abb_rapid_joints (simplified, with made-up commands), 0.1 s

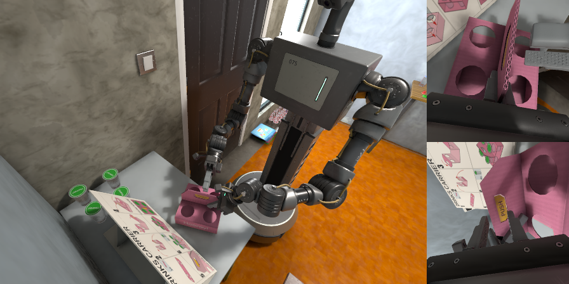R joints 8 4 -17 101 -21 -34 102, 591 -48 892, 79 52 -33, -27 -18 -94, 36. L joints 36 8 -34 77 -58 -43 40, 600 -3 831, 36 -54 -76, -83 -55 0, 4. Torso joints 789. Base. Camera 911 279 1581, -53 -50 -69, -73 68 6
T_ROB_R: MoveAbsJ [7.7,3.7,-17.3,100.9,-21.2,-33.6,102.2], v10, fine, tool0;
T_ROB_R: g_MoveTo 35.5;
T_ROB_L: MoveAbsJ [35.7,7.6,-33.8,76.6,-57.6,-42.7,40.0], v10, fine, tool0;
T_ROB_L: g_MoveTo 3.7;
Set_torso [788.7];
Set_base [0.0,0.0,0.0];

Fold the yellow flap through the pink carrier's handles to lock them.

T_ROB_R: MoveAbsJ [8.8,3.4,-17.4,99.2,-21.6,-32.9,102.2], v80, fine, tool0;
T_ROB_R: g_MoveTo 32.5;
T_ROB_L: MoveAbsJ [35.7,7.6,-33.7,76.5,-57.5,-42.5,39.9], v10, fine, tool0;
T_ROB_L: g_MoveTo 5.0;
